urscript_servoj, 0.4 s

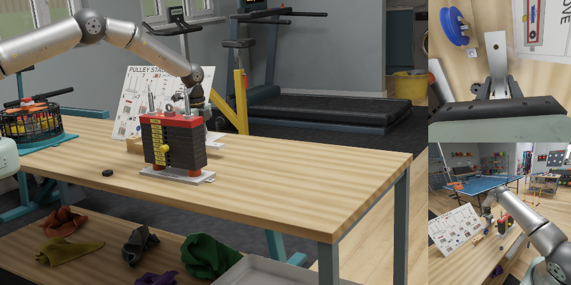R joints 21 69 -1 58 1 53 67, 674 -242 826, 0 0 -100, 100 2 0, 36. Torso joints 584. Base. Camera -536 -1310 1294, 74 61 -28, 61 -78 -9
servoj([0.3579, 1.2024, -0.0171, 1.0144, 0.0221, 0.9254, 1.1716])
rq_move(172)
set_torso([0.584])
set_base([0.000, 0.000, 0.0000])

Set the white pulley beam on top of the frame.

servoj([0.3733, 1.1557, 0.0139, 1.0354, -0.0133, 0.9505, 1.1890])
rq_move(196)
set_torso([0.585])
set_base([0.000, 0.000, 0.0001])
